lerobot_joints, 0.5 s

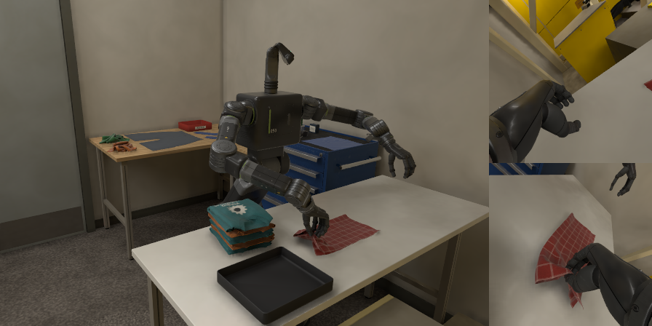R joints 67 42 -83 70 117 -63 -80, 492 -196 851, 0 4 -100, -7 100 4, 0, tips 16 43 122, 21 57 125, 4 56 124, -13 52 122, -27 54 109. L joints 58 68 -62 114 42 -60 53, 509 314 987, 17 1 -99, -98 -1 -17, 39, tips 14 -20 125, 21 -74 125, 4 -74 125, -12 -74 121, -28 -77 109. Torso joints 342. Base. Camera 1322 -1121 1482, -77 57 -29, 59 81 2
{"right_j1.pos": 67.0, "right_j2.pos": 42.4, "right_j3.pos": -83.2, "right_j4.pos": 70.4, "right_j5.pos": 116.5, "right_j6.pos": -63.4, "right_j7.pos": -80.1, "right_grip.pos": 0, "right_thumb_x.pos": 16.0, "right_thumb_y.pos": 43.4, "right_thumb_z.pos": 121.8, "right_index_x.pos": 21.1, "right_index_y.pos": 56.8, "right_index_z.pos": 125.1, "right_middle_x.pos": 3.7, "right_middle_y.pos": 55.7, "right_middle_z.pos": 123.9, "right_ring_x.pos": -12.8, "right_ring_y.pos": 52.5, "right_ring_z.pos": 121.8, "right_little_x.pos": -27.3, "right_little_y.pos": 54.5, "right_little_z.pos": 109.2, "left_j1.pos": 57.6, "left_j2.pos": 67.6, "left_j3.pos": -61.8, "left_j4.pos": 114.1, "left_j5.pos": 42.0, "left_j6.pos": -60.1, "left_j7.pos": 52.7, "left_grip.pos": 41, "left_thumb_x.pos": 14.5, "left_thumb_y.pos": -19.6, "left_thumb_z.pos": 124.7, "left_index_x.pos": 21.1, "left_index_y.pos": -74.1, "left_index_z.pos": 125.4, "left_middle_x.pos": 3.7, "left_middle_y.pos": -74.1, "left_middle_z.pos": 125.4, "left_ring_x.pos": -12.3, "left_ring_y.pos": -74.5, "left_ring_z.pos": 121.4, "left_little_x.pos": -28.0, "left_little_y.pos": -76.8, "left_little_z.pos": 109.2, "t1.pos": 342.0, "forward.pos": 0.0, "left.pos": 0.0, "turn_left.pos": 0.0}

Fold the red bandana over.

{"right_j1.pos": 71.3, "right_j2.pos": 42.1, "right_j3.pos": -84.4, "right_j4.pos": 75.8, "right_j5.pos": 112.6, "right_j6.pos": -64.0, "right_j7.pos": -71.2, "right_grip.pos": 0, "right_thumb_x.pos": 16.6, "right_thumb_y.pos": 55.6, "right_thumb_z.pos": 116.7, "right_index_x.pos": 20.7, "right_index_y.pos": 47.6, "right_index_z.pos": 120.9, "right_middle_x.pos": 4.2, "right_middle_y.pos": 53.4, "right_middle_z.pos": 123.3, "right_ring_x.pos": -12.8, "right_ring_y.pos": 53.3, "right_ring_z.pos": 121.8, "right_little_x.pos": -27.2, "right_little_y.pos": 55.2, "right_little_z.pos": 109.2, "left_j1.pos": 57.6, "left_j2.pos": 67.7, "left_j3.pos": -61.8, "left_j4.pos": 114.1, "left_j5.pos": 42.0, "left_j6.pos": -60.1, "left_j7.pos": 52.7, "left_grip.pos": 41, "left_thumb_x.pos": 14.6, "left_thumb_y.pos": -19.4, "left_thumb_z.pos": 124.7, "left_index_x.pos": 21.1, "left_index_y.pos": -73.5, "left_index_z.pos": 125.3, "left_middle_x.pos": 3.7, "left_middle_y.pos": -73.3, "left_middle_z.pos": 125.3, "left_ring_x.pos": -12.3, "left_ring_y.pos": -74.5, "left_ring_z.pos": 121.4, "left_little_x.pos": -28.0, "left_little_y.pos": -77.0, "left_little_z.pos": 109.2, "t1.pos": 342.0, "forward.pos": 0.0, "left.pos": -0.1, "turn_left.pos": 0.0}
